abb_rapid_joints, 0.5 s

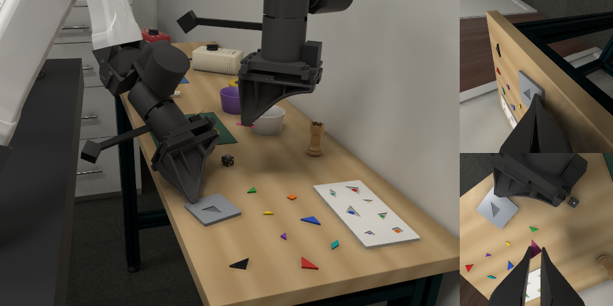R joints 22 34 74 72 90 54, 412 -124 918, 0 0 -100, 53 85 0, 13. L joints 54 40 122 -38 88 86, 326 -155 813, 46 -70 -55, -26 49 -84, 0. Camera 229 -778 1185, 21 88 -43, 97 -22 3
T_ROB_R: MoveAbsJ [21.5,33.6,74.1,72.2,90.2,53.9], vmax, fine, tool0;
T_ROB_R: g_MoveTo 13.3;
T_ROB_L: MoveAbsJ [54.3,40.0,121.7,-38.5,87.8,85.7], vmax, fine, tool0;
T_ROB_L: g_MoveTo 0.0;

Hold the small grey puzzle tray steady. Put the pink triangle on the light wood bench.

T_ROB_R: MoveAbsJ [33.2,44.6,59.9,75.7,90.3,74.4], vmax, fine, tool0;
T_ROB_R: g_MoveTo 11.7;
T_ROB_L: g_MoveTo 0.5;
